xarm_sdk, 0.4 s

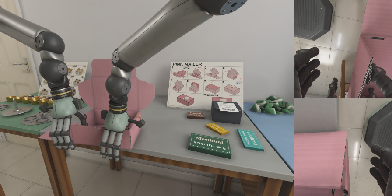R 457 -101 793, 7 16 -98, -99 -14 -10, 100, tips 0 -60 145, 23 58 147, 0 58 147, -23 58 146. L 398 26 838, 1 -15 -99, 99 15 -1, 84, tips 0 52 145, 23 -50 147, 0 -50 147, -23 -50 147. Base. Camera 55 -365 1121, 90 32 -31, 33 -94 -2
right.set_servo_cartesian([456.9, -100.6, 792.9, -174.4, 8.3, -81.3])
right.set_gripper_position(677)
right.move_thumb(0.0, -59.9, 144.9)
right.move_index(23.0, 57.8, 146.8)
right.move_middle(0.0, 58.2, 146.7)
right.move_ring(-23.0, 57.8, 146.2)
left.set_servo_cartesian([397.7, 25.8, 837.6, -179.3, 8.3, 98.6])
left.set_gripper_position(568)
left.move_thumb(0.0, 51.8, 144.9)
left.move_index(23.0, -50.3, 146.7)
left.move_middle(0.0, -50.2, 146.7)
left.move_ring(-23.0, -50.2, 146.7)
base.move(0.0, 0.0, 0.0)

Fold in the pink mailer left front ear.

right.set_servo_cartesian([454.5, -102.6, 781.1, -177.9, 8.1, -81.6])
right.set_gripper_position(575)
right.move_thumb(0.0, -52.7, 147.0)
right.move_index(23.0, 57.5, 146.7)
right.move_middle(0.0, 57.6, 146.7)
left.set_servo_cartesian([420.7, 105.7, 872.0, -185.4, 18.0, 99.7])
left.move_thumb(0.0, 52.1, 144.9)
left.move_index(23.0, -50.4, 146.7)
left.move_middle(0.0, -50.3, 146.6)
left.move_ring(-23.0, -50.3, 146.8)
